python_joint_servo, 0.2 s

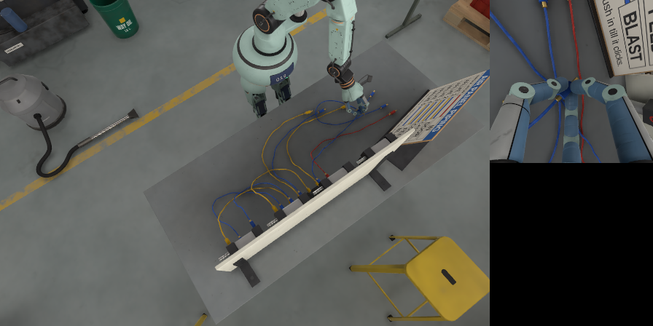R joints -14 33 132 -4 -29 59, 491 142 912, 61 20 -77, 64 -70 32, 7, tips 0 -13 145, 6 4 143, -12 7 146. Torso joints 314. Base. Camera 835 -601 2083, -35 14 -93, 55 83 -8
arm.servo_j([-0.251, 0.572, 2.299, -0.064, -0.508, 1.032])
arm.gripper.move(0.007)
arm.move_thumb(0.000, -0.013, 0.145)
arm.move_index(0.006, 0.004, 0.143)
arm.move_middle(-0.012, 0.007, 0.146)
torso.move(0.314)
base.move(0.000, 0.000, 0.000)

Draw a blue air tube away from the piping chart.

arm.servo_j([-0.229, 0.571, 2.331, -0.308, -0.540, 1.097])
arm.gripper.move(0.000)
arm.move_thumb(0.000, -0.006, 0.143)
arm.move_index(0.005, 0.003, 0.143)
arm.move_middle(-0.004, -0.002, 0.140)
